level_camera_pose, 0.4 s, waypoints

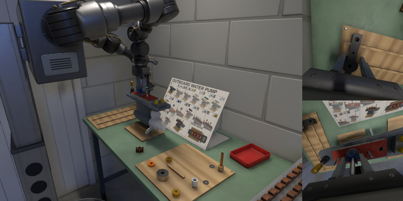R -61 307 1065, -1 100 1, 56 1 -83, 41. L -58 495 1389, 0 100 0, -82 0 -57, 42. Base. Camera 560, -1 34 94, 100 3 0
R485577516499600501556501417041 L485624597500600500418500443042 B500500500

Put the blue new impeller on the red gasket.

R485579516500600501556501417036
